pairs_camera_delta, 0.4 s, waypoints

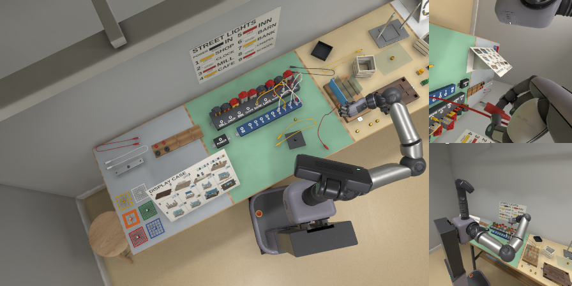R 542 -152 1336, -48 -27 84, -69 71 -16, 0, tips 14 29 91, 16 46 92, 6 38 53, -8 36 47. Base. Camera 1687, -9 -27 -96

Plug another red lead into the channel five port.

position x=-33 y=-48 z=+152 rotation rx=-1.6 ry=+5.0 rz=+29.9 grip=+1 thumb thumb_x=+4 thumb_y=+22 thumb_z=-14 index index_x=+4 index_y=-20 index_z=-15 middle middle_x=+0 middle_y=+0 middle_z=+0 ring ring_x=+0 ring_y=+0 ring_z=+0 | base forward=+0 left=+0 turn_left=+0.0
